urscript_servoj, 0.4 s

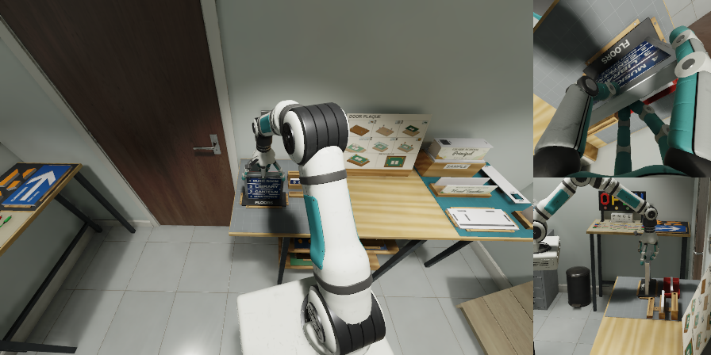R joints -3 37 89 1 54 17, 654 35 196, 0 1 -100, 97 -25 0, 19, tips 0 -19 146, 89 -29 145, 8 16 145, -7 16 146, -89 -29 145. Torso joints 827. Camera 20 169 871, 66 -15 -73, -23 -97 0
servoj([-0.0526, 0.6381, 1.5552, 0.0123, 0.9475, 0.3007])
rq_move(224)
set_thumb([0.000, -0.019, 0.146])
set_index([0.089, -0.029, 0.145])
set_middle([0.008, 0.016, 0.145])
set_ring([-0.007, 0.016, 0.146])
set_little([-0.089, -0.029, 0.145])
set_torso([0.827])

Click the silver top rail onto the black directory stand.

servoj([-0.0542, 0.5870, 1.5566, 0.0113, 0.9961, 0.3036])
rq_move(216)
set_thumb([0.000, -0.021, 0.145])
set_index([0.092, -0.030, 0.143])
set_middle([0.010, 0.019, 0.145])
set_ring([-0.010, 0.019, 0.145])
set_little([-0.092, -0.030, 0.143])
